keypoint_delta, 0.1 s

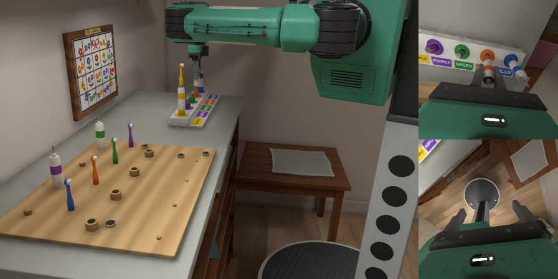R 312 90 1352, 0 100 0, 53 0 85, 110. L -43 309 1436, 0 100 0, 17 0 99, 23. Base. Camera 426, 1 38 93, 100 -2 0

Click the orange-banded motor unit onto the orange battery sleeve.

R500500500 L499500498497500477505500522 B500500500
